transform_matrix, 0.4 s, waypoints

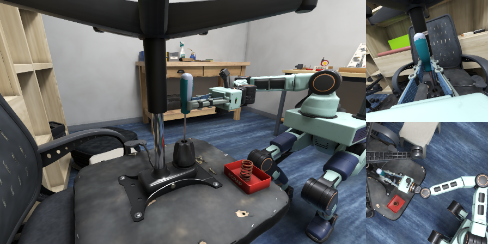R 695 -32 771, 99 16 1, 16 -99 2, 21. Base. Camera 942 390 886, -45 -83 -33, -88 47 0
matrix: -0.012 0.164 0.986 0.695 0.017 -0.986 0.164 -0.032 1.000 0.019 0.009 0.771; gripper: 0.021
base: 0.000 0.000 0.000

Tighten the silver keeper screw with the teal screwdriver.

matrix: -0.004 -0.227 0.974 0.697 0.012 -0.974 -0.227 -0.027 1.000 0.011 0.006 0.770; gripper: 0.000
